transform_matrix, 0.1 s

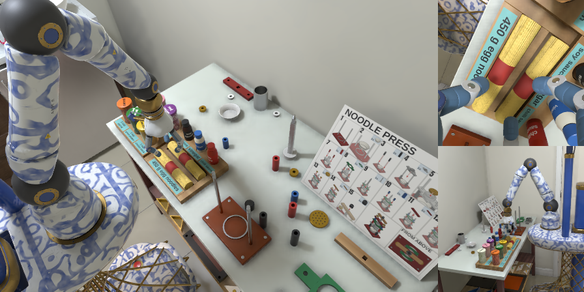R 381 69 125, 0 -2 -100, 100 1 0, 53, tips 0 -35 147, 30 17 147, -29 17 146. Base. Camera 167 -579 878, 34 54 -77, 77 -63 -10
matrix: -0.006 1.000 0.004 0.381 1.000 0.006 -0.019 0.069 -0.019 0.004 -1.000 0.125; gripper: 0.053; thumb: 0.000 -0.035 0.147; index: 0.030 0.017 0.147; middle: -0.029 0.017 0.146
base: 0.000 0.000 0.000

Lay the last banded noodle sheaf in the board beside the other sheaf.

done
